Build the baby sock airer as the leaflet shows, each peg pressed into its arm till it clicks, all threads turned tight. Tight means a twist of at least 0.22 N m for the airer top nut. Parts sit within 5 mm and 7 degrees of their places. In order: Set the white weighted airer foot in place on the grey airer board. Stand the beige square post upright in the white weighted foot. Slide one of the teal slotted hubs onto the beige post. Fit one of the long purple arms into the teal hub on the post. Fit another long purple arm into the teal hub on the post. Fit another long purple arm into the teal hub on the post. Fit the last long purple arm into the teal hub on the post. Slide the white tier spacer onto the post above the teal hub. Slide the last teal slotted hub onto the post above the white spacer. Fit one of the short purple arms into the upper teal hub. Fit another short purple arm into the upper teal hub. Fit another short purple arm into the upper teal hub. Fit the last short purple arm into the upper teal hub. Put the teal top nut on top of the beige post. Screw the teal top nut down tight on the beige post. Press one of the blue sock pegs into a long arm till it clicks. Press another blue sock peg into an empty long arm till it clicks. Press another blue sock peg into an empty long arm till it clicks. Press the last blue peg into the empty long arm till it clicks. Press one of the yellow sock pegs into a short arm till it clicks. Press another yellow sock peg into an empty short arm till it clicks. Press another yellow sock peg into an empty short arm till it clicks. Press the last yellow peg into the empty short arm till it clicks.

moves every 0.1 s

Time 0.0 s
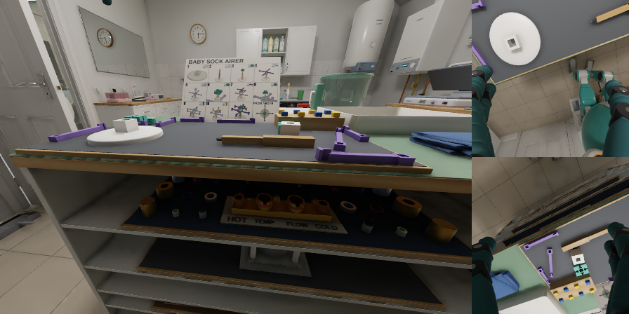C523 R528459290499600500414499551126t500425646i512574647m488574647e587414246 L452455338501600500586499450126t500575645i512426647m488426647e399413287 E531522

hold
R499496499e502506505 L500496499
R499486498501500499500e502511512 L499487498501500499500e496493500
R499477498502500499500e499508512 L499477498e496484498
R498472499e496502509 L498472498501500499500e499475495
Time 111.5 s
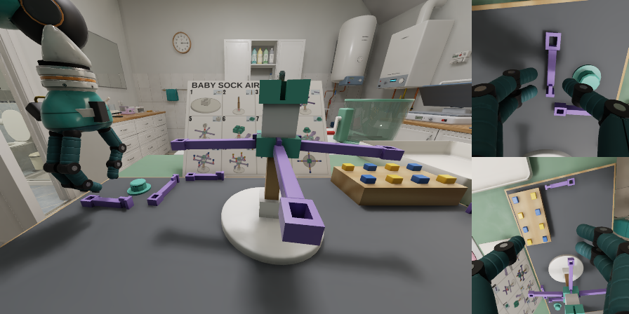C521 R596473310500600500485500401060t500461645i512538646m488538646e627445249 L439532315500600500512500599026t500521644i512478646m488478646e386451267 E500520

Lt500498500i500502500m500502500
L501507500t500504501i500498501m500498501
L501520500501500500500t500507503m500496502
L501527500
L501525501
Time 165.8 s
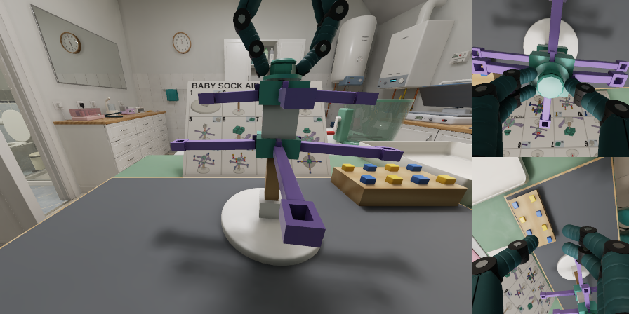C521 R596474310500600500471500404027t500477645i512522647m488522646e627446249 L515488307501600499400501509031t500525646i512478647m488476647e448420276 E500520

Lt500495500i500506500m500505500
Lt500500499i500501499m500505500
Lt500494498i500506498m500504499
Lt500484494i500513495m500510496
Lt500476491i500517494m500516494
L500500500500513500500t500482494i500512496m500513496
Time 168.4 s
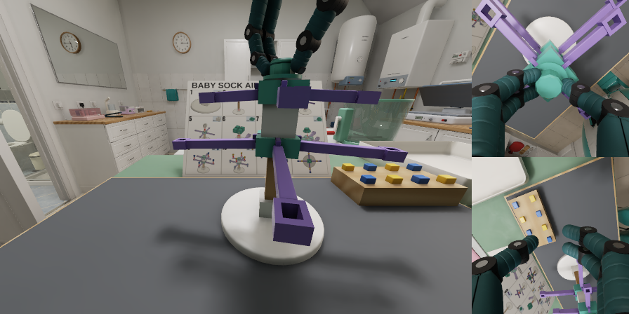C521 R596473310500600500471500404027t500477645i512522647m488522646e627446249 L515488307501600499550498413022t500520645i512482646m488481646e444443287 E500520

L500500500500557499500
L500500500500557500500
L500500500501557500500
L500500500500558499500
L500500500500558499500
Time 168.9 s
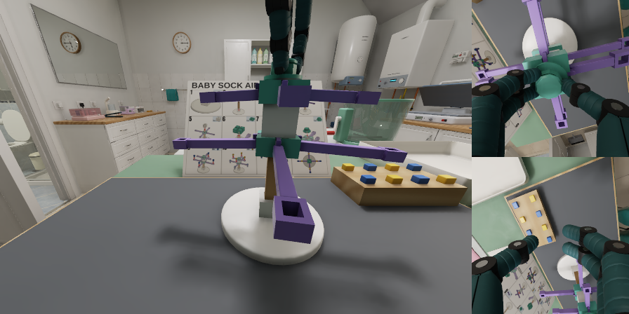C521 R596473310500600500471500404027t500477645i512522647m488522646e627446249 L515488307501600499448500415022t500520645i512482646m488481646e444447289 E500520

L501500500500544500500
L501500499500522500500
hold
L500500500
hold
Lt500488496i500510497m500508498
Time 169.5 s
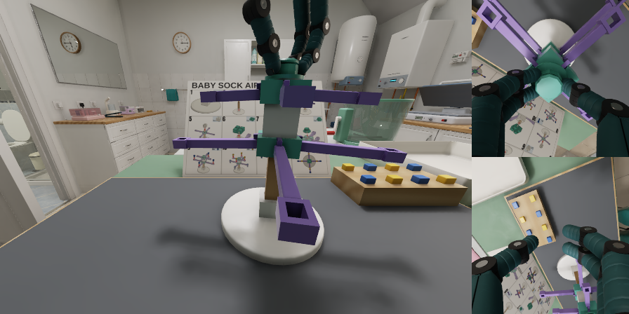C521 R596473310500600500471500404027t500477645i512522647m488522646e627446249 L515488307501600498418500443022t500520645i512482646m488481646e445449289 E500520

L500499500t500501500i500501500m500501500
Lt500501500i500499500m500499500
Lt500502500i500497500m500497500
Lt500502500i500496500m500496500
Lt500507500i500491500m500492500
Lt500507500
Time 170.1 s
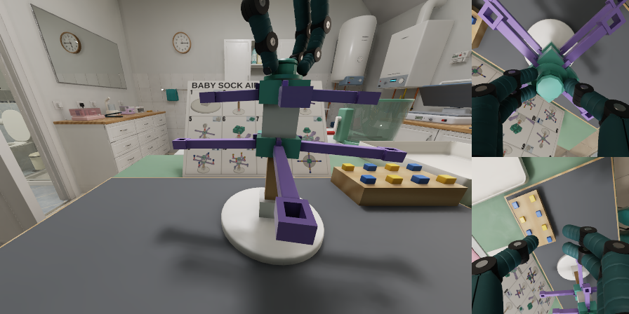C521 R596473310500600500471500404027t500477645i512522647m488522646e627446249 L515488307501600498418500443033t500526646i512476646m488475646e445449289 E500520

Li500494500
hold
Lm500499500
Li500499500
hold
L501499500
L502499500
L502499500500487500500
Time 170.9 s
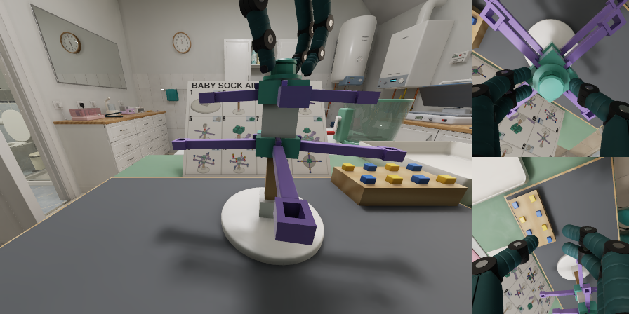C521 R596473310500600500471500404027t500477645i512522647m488522646e627446249 L516487307501600498418500443043t500531646i512470646m488471646e445449289 E500520

L501500500500464500500
L500500500500449501500e498490498
L499500500499444501500
L500500500499443500500
L500499500500442500500
